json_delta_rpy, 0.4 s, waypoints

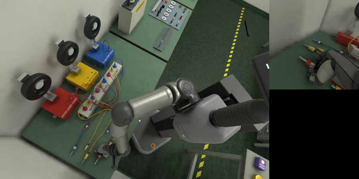R 525 -76 -2, 41 28 -87, 56 -83 0, 5, tips 15 26 90, 15 49 92, 6 37 58, -9 34 52. Base. Camera 428 -128 891, -31 -24 -92, -86 48 17

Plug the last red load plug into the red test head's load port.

{"arm": {"position": {"x": 0.9, "y": -7.2, "z": 48.1}, "rotation": {"roll": -3.6, "pitch": 2.4, "yaw": 1.4}, "grip": 0.00, "thumb": {"thumb_x": 0.2, "thumb_y": 3.4, "thumb_z": -1.3}, "index": {"index_x": 0.6, "index_y": -4.7, "index_z": -2.4}, "middle": {"middle_x": 0.0, "middle_y": 0.0, "middle_z": -2.5}, "ring": {"ring_x": 0.0, "ring_y": 0.5, "ring_z": -2.3}}, "base": {"forward": -0.1, "left": 0.0, "turn_left": 0.0}}
